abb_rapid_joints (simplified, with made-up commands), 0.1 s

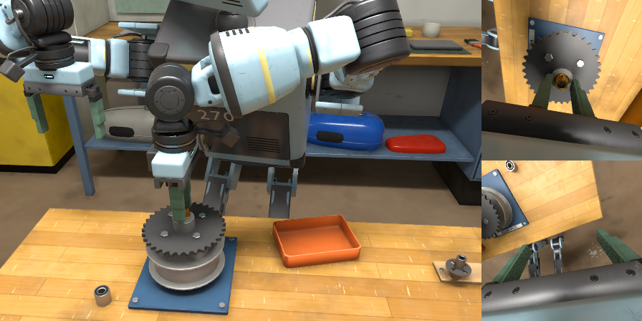R joints 141 52 -79 115 112 -107 67, 429 -238 1024, 0 1 -100, 1 -100 -1, 110. L joints 152 9 -112 89 -60 75 167, 497 -1 931, 0 0 -100, 99 11 0, 30. Torso joints 319. Base. Camera 1024 226 1344, -85 -20 -49, -23 97 0
T_ROB_R: MoveAbsJ [141.3,52.3,-79.2,115.5,111.9,-106.9,67.3], v10, fine, tool0;
T_ROB_R: g_MoveTo 110.0;
T_ROB_L: MoveAbsJ [151.6,8.6,-112.0,89.3,-60.1,75.4,167.2], v10, fine, tool0;
T_ROB_L: g_MoveTo 29.9;
Set_torso [319.4];
Set_base [0.0,0.0,0.0];

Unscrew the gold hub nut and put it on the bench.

T_ROB_L: MoveAbsJ [151.5,8.7,-111.7,89.5,-60.3,75.5,166.0], v20, fine, tool0;
Set_base [-0.3,0.2,0.0];
